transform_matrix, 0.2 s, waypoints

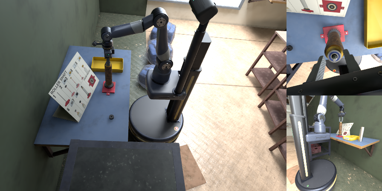R 477 46 999, -1 0 -100, 11 -99 0, 44. Base. Camera 402 1119 1938, -13 -63 -77, -99 7 11
matrix: 0.994 0.110 -0.013 0.477 0.110 -0.994 -0.002 0.046 -0.013 0.000 -1.000 0.999; gripper: 0.044
base: 0.000 0.000 0.000

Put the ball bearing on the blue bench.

matrix: 0.994 0.113 -0.011 0.477 0.113 -0.994 -0.003 0.046 -0.012 0.002 -1.000 0.993; gripper: 0.045
